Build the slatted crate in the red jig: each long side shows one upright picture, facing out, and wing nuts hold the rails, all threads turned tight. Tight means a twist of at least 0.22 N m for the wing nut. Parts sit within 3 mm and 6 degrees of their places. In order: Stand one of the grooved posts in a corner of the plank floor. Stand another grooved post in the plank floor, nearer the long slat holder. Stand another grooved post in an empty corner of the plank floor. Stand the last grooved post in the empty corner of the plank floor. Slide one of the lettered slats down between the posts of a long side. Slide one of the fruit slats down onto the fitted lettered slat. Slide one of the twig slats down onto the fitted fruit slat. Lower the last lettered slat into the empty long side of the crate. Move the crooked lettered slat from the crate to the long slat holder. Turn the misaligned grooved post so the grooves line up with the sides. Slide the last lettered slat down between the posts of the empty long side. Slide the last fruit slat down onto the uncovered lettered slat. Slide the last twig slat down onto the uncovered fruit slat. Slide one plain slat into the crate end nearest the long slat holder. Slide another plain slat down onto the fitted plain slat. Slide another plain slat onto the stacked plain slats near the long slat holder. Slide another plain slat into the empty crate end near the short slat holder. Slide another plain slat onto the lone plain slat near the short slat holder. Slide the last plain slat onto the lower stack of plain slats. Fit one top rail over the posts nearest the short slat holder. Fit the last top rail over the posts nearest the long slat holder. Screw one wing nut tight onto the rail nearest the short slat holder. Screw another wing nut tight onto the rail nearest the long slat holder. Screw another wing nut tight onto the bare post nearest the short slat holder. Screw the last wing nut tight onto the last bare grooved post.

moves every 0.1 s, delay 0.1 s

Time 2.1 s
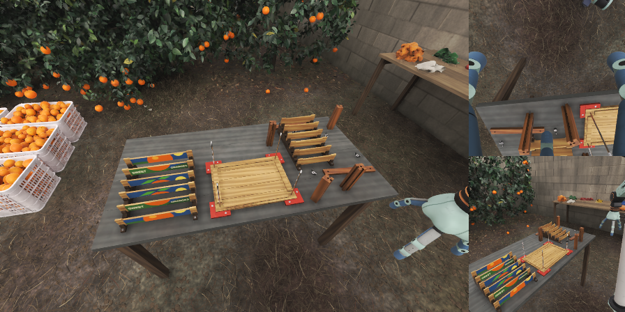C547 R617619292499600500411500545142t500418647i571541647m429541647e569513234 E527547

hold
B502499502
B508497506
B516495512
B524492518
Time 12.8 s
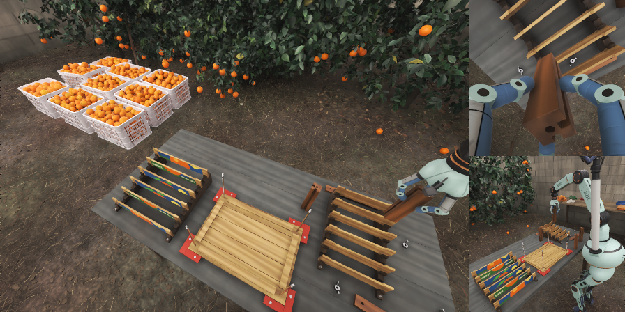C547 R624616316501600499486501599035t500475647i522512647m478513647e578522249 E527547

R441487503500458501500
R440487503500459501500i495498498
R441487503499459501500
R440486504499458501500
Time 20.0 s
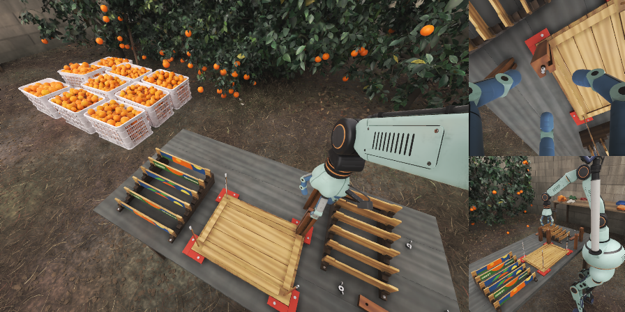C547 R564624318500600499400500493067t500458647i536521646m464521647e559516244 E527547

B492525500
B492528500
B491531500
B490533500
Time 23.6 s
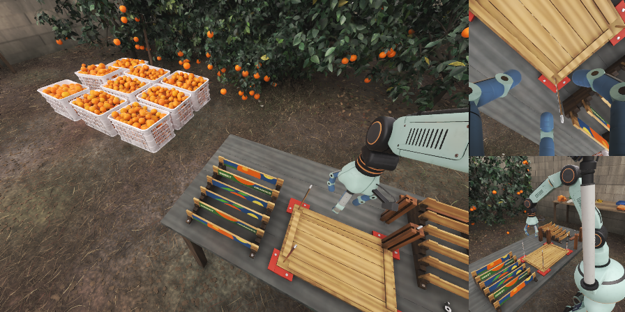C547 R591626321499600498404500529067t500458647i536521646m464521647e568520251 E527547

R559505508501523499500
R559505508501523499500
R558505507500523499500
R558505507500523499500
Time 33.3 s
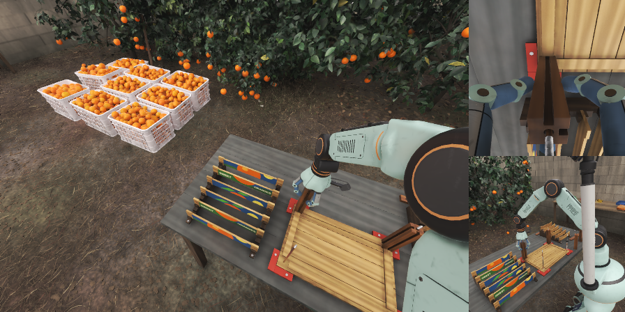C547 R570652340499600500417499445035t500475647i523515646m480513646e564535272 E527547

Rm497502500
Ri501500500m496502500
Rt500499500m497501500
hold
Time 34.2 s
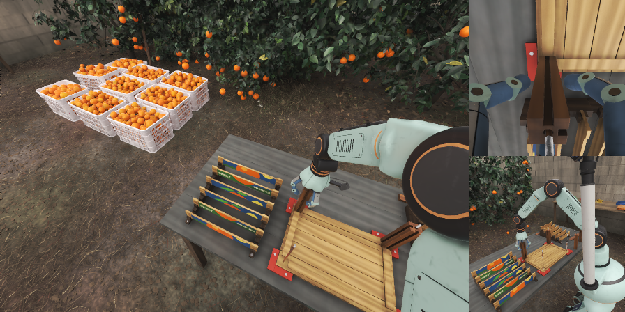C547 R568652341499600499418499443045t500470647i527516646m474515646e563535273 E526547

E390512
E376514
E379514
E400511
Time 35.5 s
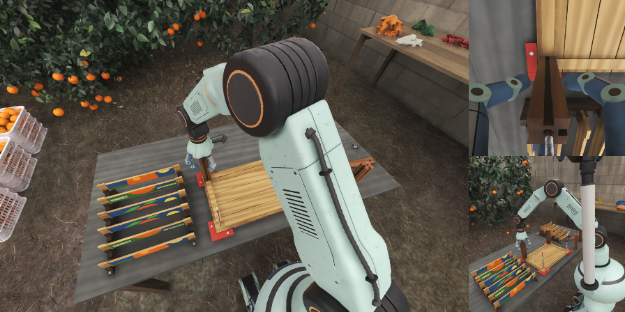C552 R473648356500600499480499402046t500469647i527516646m474516646e517533303 E482552

R500463500t500489500i509505500m490505500
R501459500500501500500
R507459499499503500500
R516463499499505500500
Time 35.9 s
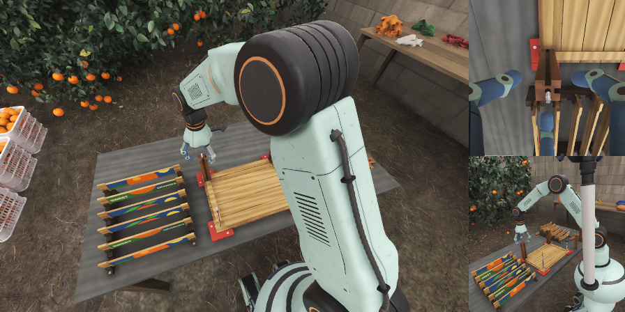C552 R473634356499600499479499402066t500458647i536520647m464520646e520528299 E482552

R535478499500509500500
R553494497500512500500
R561501497500512500500
R563502497500512499500
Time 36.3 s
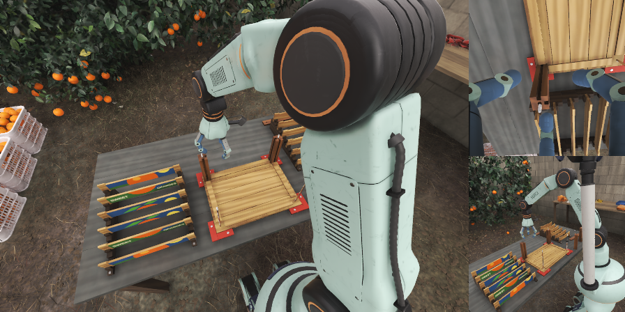C552 R494626355499600499463499407068t500458647i536521647m464521646e532519291 E482552

R563502497500513499500
R563502497499513499500
R563501497499513499500
R563501497500513499500
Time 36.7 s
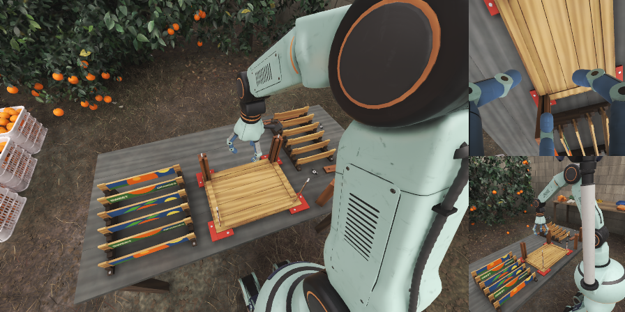C552 R521627354499600499446498416068t500458647i536521647m464521646e542514286 E482552

R563502497500513499500
R563502497500512499500
R563502497500512499500
R563502497500513499500
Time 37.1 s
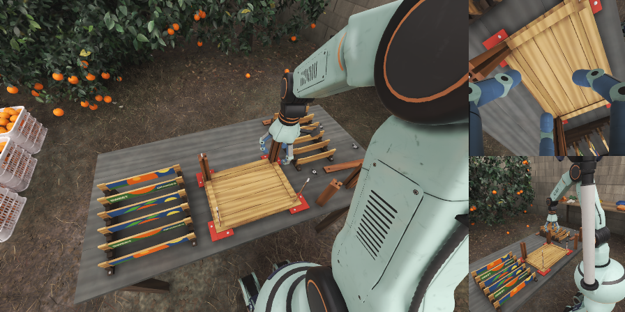C552 R545627353498600499433498426068t500458647i536521647m464521646e547513284 E482552

R563502498500512498500
R564502498500512498500
R564501498500513499500
R564502497500513499500
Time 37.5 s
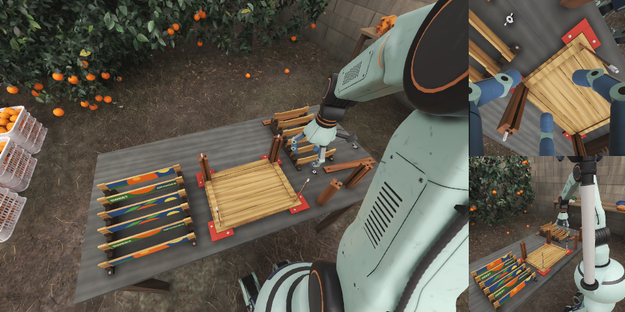C552 R572628351498600500420499440068t500458647i536521647m464521646e554513284 E482552

R564502497500513499500
R563502498500513499500
R563502498499513499500
R563502497499512499500
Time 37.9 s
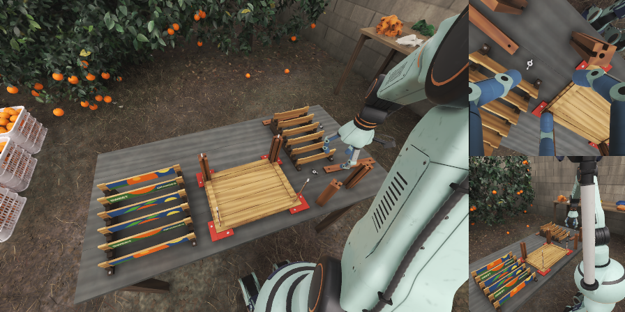C552 R603629350498600500409498459068t500458647i536521647m464521646e566516290 E482552

R560502497500511499500
R553503498500510499500
R536506499500508499500
R520509500
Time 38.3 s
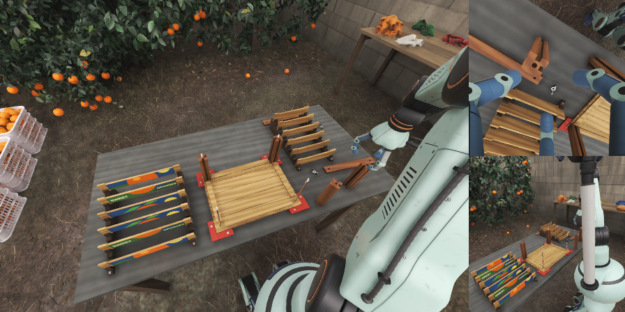C552 R623630349498600500404498472068t500458647i536521647m464521646e575520293 E482552

R508507500500502499500
hold
R500500500500500499500
hold
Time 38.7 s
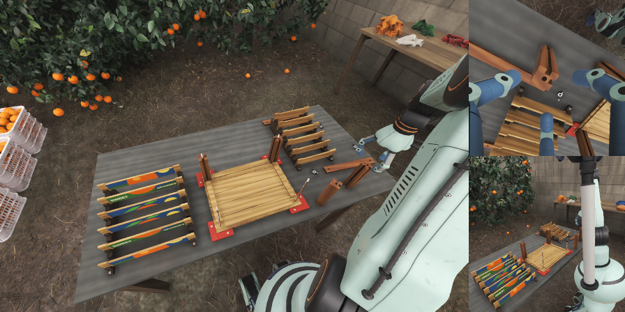C552 R627632349499600500403499475068t500458647i536521647m464521646e579522295 E482552

R500502500t500506500i495497500m505497500
R500511500t500503499i496498499m504498499
R500520500t500514497i483490495m517490495
R500526500500499500500t500505500i496498500m504498500
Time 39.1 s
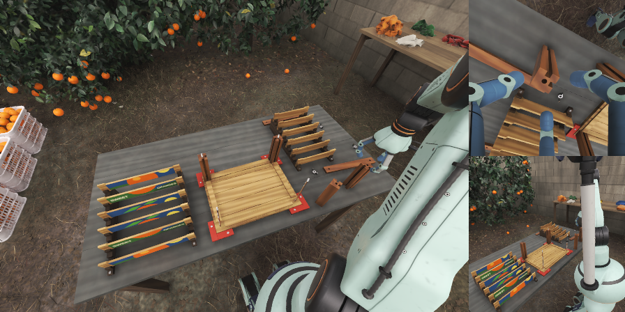C552 R627636349499600499403499475056t500463646i531518645m469518645e580524296 E482552

R500527501i498499501m502499501
R500527500t500500501i499500502m500500502
R500526500t500514496i483490494m517490494
R499523500t500502500i499499500m501499500
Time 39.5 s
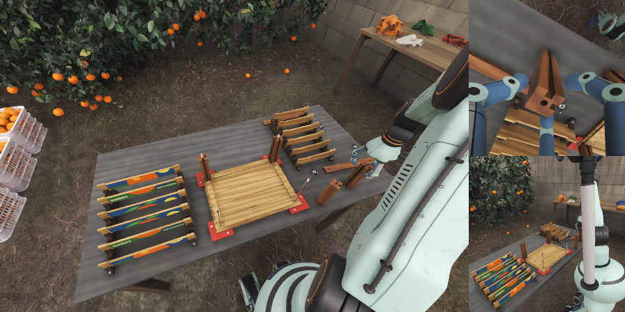C552 R627647349499600499403499474047t500468646i527516646m473516646e582527300 E482552

R500518500t500508498i491495497m509495497
R500511500t500494503i506505503m495505503
Ri506505502m495505502
Rt500494502i507506503m493506503
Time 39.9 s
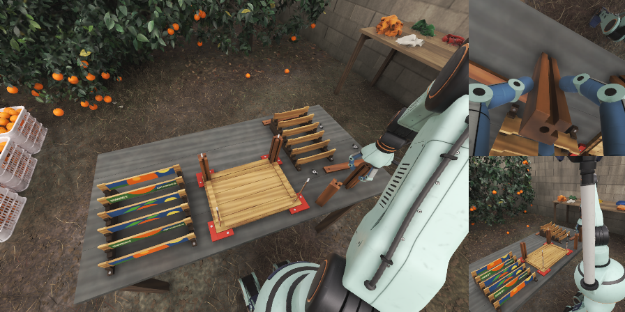C552 R627653349499600500403499474042t500471647i525514646m475514646e585530303 E482552

Rt500498500i503502501m497502501
Ri500499500m500499500
Rt500506499i494496499m506496499
hold
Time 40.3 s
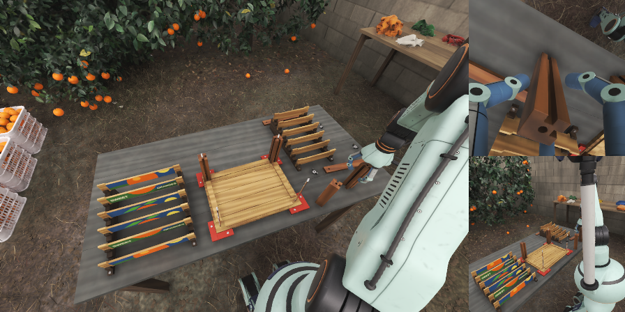C552 R627653349499600500403499474046t500470647i527515647m473515647e585530303 E482552

Rt500505500i494497500
Rt500504500i495497500m505497500
Rt500504500i495497500
Rt500501499i497498498m503499499
Rt500503498i494497497m505498497
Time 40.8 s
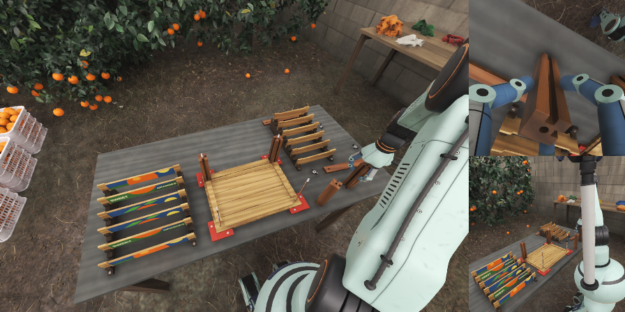C552 R627653349499600500403499474035t500475647i522512648m477513647e585530303 E482552

hold
Rt500503499i495498498
hold
Rm504498499
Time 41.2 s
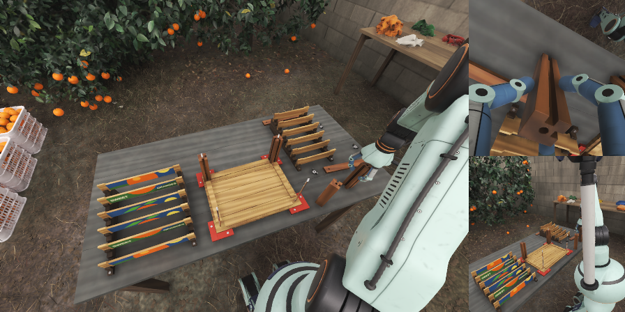C552 R627653349499600500403499474035t500475646i522512647m478513646e585530303 E482552

R500498500500501500500
R500487500500503500500
R500473500500507500500
R498458499500516500500
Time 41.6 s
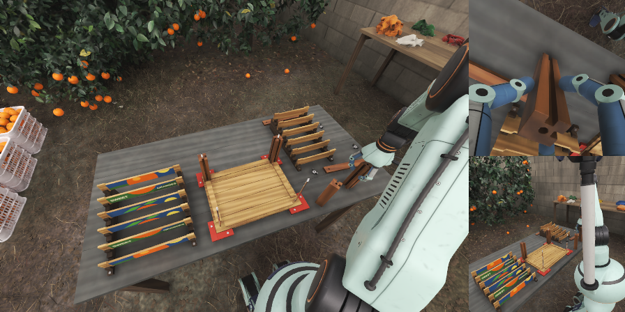C552 R627651349499600500403499476035t500475646i522512646m477513646e584529302 E482552

R495447498500524500500
R486443495500529500500
R475447492499532500500
R462456489499533500500
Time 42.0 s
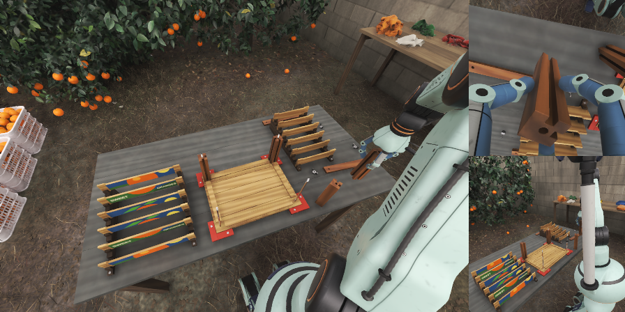C552 R624630348500600500400500508035t500475646i522512646m477513646e576520293 E482552

R452466486500532501500
R446474484500530501500
R443479483500529501500
R443481483500528501500
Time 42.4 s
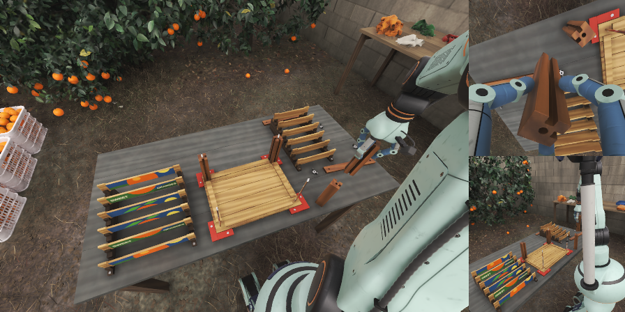C552 R605614342500600500416500554035t500475646i522512646m477512646e561511279 E482552

R442481483499528501500
R443482483499527501500
R446483484500526501500
R455486486500522501500
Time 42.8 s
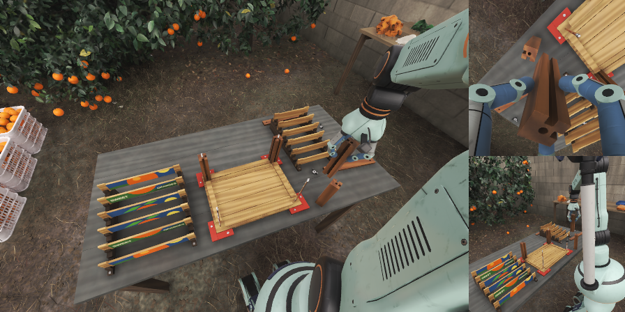C552 R581606335501600500445501583035t500475646i522512646m477512646e550507262 E482552

R466492490500517501500
R480502494499509502500
R492508498499503502500
R498507500500501501500
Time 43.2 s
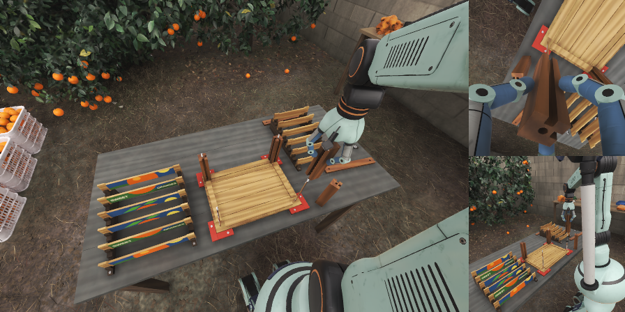C552 R566602330500600499467501594035t500475646i522512646m477512646e548506252 E482552

hold
hold
hold
R500502500i495499498m506498498
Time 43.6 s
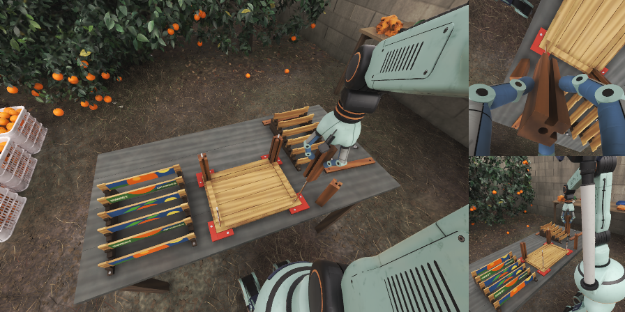C552 R565604330500600499468500595035t500475646i522512646m477512646e548506253 E482552

R500503500499499499500
hold
R500501500
R500503499
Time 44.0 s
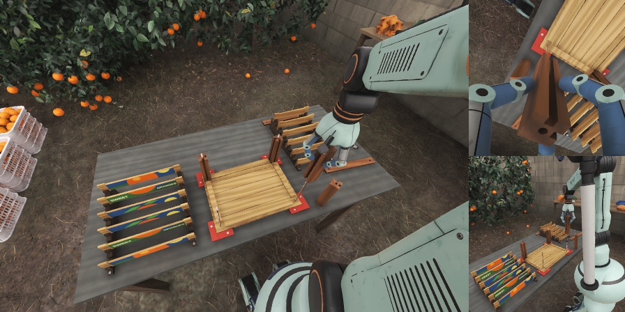C552 R565605330501600499467502594035t500475646i522512646m477513646e548506253 E482552

R500506499
R499507500
R499507500
R500504500
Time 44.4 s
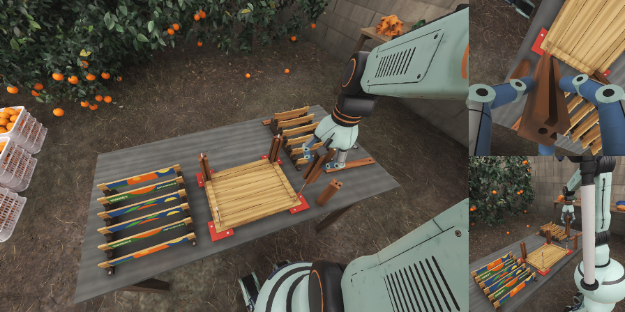C552 R565607330500600498467502594035t500475646i522512646m477513646e548506255 E482552

hold
hold
R500512500
R500526500
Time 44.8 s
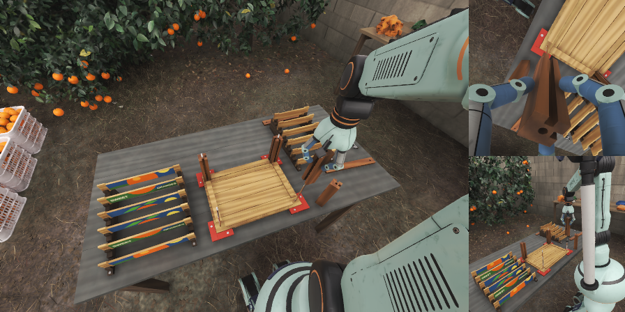C552 R565608330500600499467502594035t500475646i522512646m477513646e548506255 E482552

R500536501
R500541500
R500544500
R500544500500500499500i495499499
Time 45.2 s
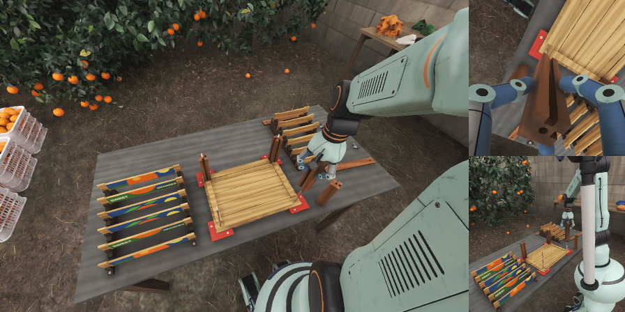C552 R565625329500600498467502594035t500475646i522512646m477513646e550508267 E482552

R500543500
R500539500
R500532499
R500524499
